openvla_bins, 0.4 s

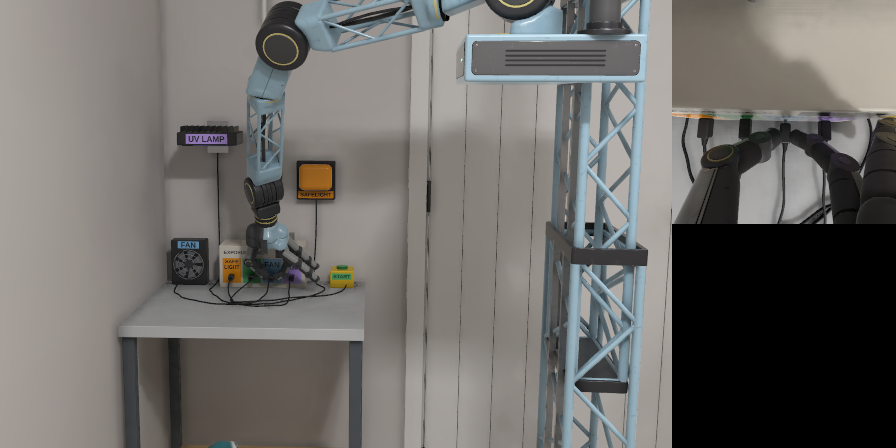R -181 136 2272, 1 82 58, 100 3 -6, 8, tips 0 -15 174, 30 121 161, 0 17 177, -30 127 155. Base. Camera 534, 0 -99 -15

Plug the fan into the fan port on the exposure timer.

129 128 129 128 128 128 29 128 116 131 128 126 130 128 145 133 128 128 128 128 128 128
